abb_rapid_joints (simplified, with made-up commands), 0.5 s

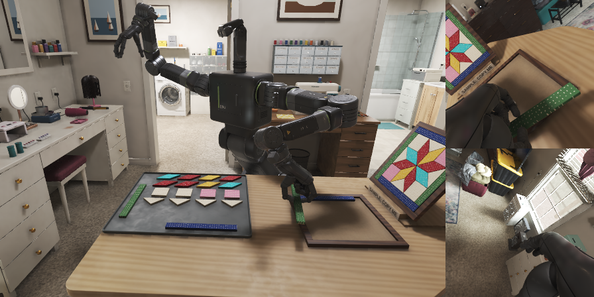R joints 133 69 -68 96 95 -115 29, 342 -393 475, 0 0 -100, 100 0 0, 96, tips 15 -12 123, 21 106 124, 4 106 125, -13 107 122, -28 104 102. L joints 91 77 -100 103 64 -109 147, 357 531 64, 5 3 -100, 52 -85 0, 9, tips 18 -30 107, 18 -63 108, 6 -44 64, -10 -42 57, -22 -41 52. Torso joints 292. Base. Camera 1059 851 514, -69 -63 -35, -67 74 1
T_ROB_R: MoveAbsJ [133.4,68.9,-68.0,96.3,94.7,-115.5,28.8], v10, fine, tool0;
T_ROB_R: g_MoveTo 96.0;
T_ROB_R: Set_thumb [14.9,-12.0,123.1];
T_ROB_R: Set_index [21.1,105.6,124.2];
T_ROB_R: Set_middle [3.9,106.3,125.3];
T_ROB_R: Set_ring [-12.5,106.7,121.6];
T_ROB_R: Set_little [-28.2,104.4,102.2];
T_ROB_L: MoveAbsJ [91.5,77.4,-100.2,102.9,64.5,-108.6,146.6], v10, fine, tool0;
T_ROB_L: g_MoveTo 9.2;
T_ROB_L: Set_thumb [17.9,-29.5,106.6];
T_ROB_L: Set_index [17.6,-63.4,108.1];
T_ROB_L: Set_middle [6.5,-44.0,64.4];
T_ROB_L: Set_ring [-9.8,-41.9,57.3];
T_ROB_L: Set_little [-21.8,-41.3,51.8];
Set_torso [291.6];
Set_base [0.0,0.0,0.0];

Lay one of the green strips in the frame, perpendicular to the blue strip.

T_ROB_L: MoveAbsJ [87.5,80.2,-100.8,99.1,66.3,-105.8,152.4], v150, fine, tool0;
T_ROB_L: g_MoveTo 0.0;
T_ROB_L: Set_thumb [17.8,-33.4,104.6];
T_ROB_L: Set_index [18.2,-58.3,106.0];
T_ROB_L: Set_middle [6.4,-44.0,64.3];
T_ROB_L: Set_ring [-9.8,-42.1,57.2];
T_ROB_L: Set_little [-21.3,-40.5,52.4];
Set_base [-0.1,0.1,0.0];
